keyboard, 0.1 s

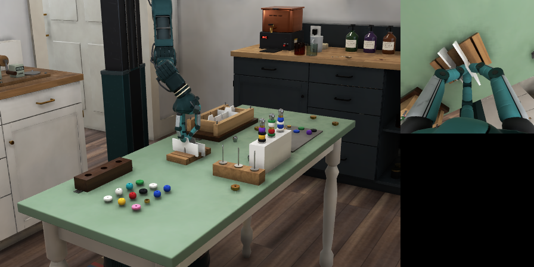R -61 564 1741, -4 100 -5, -99 -4 13, 1, tips 0 -6 153, 11 6 153, -7 4 152. Base. Camera 644, -1 30 95, 100 2 0

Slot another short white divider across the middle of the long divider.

> d2 r15 w7 x1
